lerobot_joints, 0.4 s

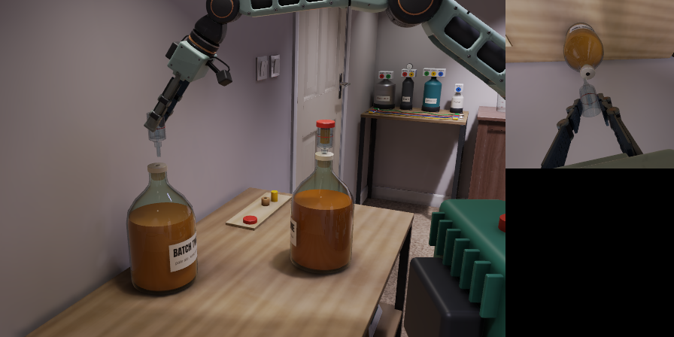R joints -19 47 7 49 -7 49 3, 769 298 391, 53 20 -82, -38 93 -1, 37. Torso joints 391. Base. Camera 47 1016 579, 53 -80 -29, -83 -55 -1
{"j1.pos": -19.4, "j2.pos": 47.1, "j3.pos": 6.5, "j4.pos": 49.3, "j5.pos": -7.4, "j6.pos": 49.3, "j7.pos": 3.2, "grip.pos": 27, "t1.pos": 391.2, "forward.pos": 0.0, "left.pos": 0.0, "turn_left.pos": 0.0}

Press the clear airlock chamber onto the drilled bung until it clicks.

{"j1.pos": -19.6, "j2.pos": 47.5, "j3.pos": 6.7, "j4.pos": 50.0, "j5.pos": -7.3, "j6.pos": 47.7, "j7.pos": 3.0, "grip.pos": 19, "t1.pos": 391.2, "forward.pos": 0.0, "left.pos": -0.1, "turn_left.pos": 0.0}
